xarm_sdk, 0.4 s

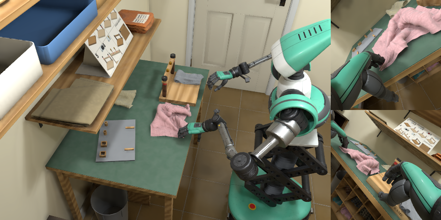R 444 -230 94, 49 31 -81, 69 43 58, 30, tips 15 24 124, 21 69 125, 4 69 125, -13 69 122, -28 71 109. L 515 114 2, 22 1 -98, -98 0 -22, 93, tips 15 7 124, 21 -101 125, 4 -102 125, -12 -101 121, -28 -99 105. Base. Camera 348 1297 1286, 19 -71 -67, -97 -26 0
right.set_servo_cartesian([444.3, -229.9, 94.1, 144.5, -0.1, 122.1])
right.set_gripper_position(264)
right.move_thumb(14.9, 24.3, 124.2)
right.move_index(20.8, 69.2, 125.5)
right.move_middle(3.9, 69.2, 125.0)
right.move_ring(-12.7, 69.3, 121.8)
right.move_little(-27.6, 71.2, 109.0)
left.set_servo_cartesian([515.0, 114.4, 2.4, -167.4, 0.5, -90.1])
left.set_gripper_position(822)
left.move_thumb(15.0, 6.6, 124.3)
left.move_index(21.1, -100.8, 125.5)
left.move_middle(3.9, -101.7, 125.4)
left.move_ring(-12.4, -100.9, 121.3)
left.move_little(-27.8, -99.2, 105.1)
base.move(0.0, 0.0, 0.0)

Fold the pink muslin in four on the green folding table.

right.set_servo_cartesian([444.2, -229.9, 94.1, 144.5, -0.1, 122.1])
right.set_gripper_position(267)
right.move_thumb(14.8, 24.4, 124.2)
right.move_middle(4.0, 69.2, 125.0)
right.move_ring(-12.4, 69.3, 121.6)
right.move_little(-28.2, 72.0, 109.6)
left.set_servo_cartesian([494.4, 120.4, 1.7, -167.5, 0.4, -90.1])
left.set_gripper_position(809)
left.move_thumb(15.1, 6.4, 124.4)
left.move_index(21.0, -100.1, 125.7)
left.move_middle(3.9, -99.9, 125.4)
left.move_ring(-12.7, -100.8, 121.2)
left.move_little(-28.2, -101.0, 104.7)
base.move(-0.1, 0.0, 0.0)
